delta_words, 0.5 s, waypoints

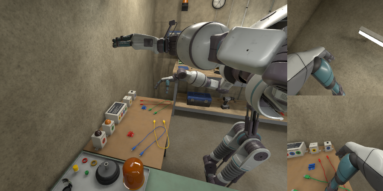R 171 648 1283, -41 85 -33, -69 -5 72, 119, tips 21 -14 152, 30 130 154, 6 130 154. L -77 122 757, -60 25 76, 80 20 57, 119, tips 21 14 152, 30 -130 154, 6 -130 154. Base. Camera 803, 0 49 87, 100 1 0

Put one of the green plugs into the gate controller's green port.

R right 7 down 9 near 3 tipnear 3 cw 1 tipright 2t500500500i500500500m500500500 L up 1 B500500500
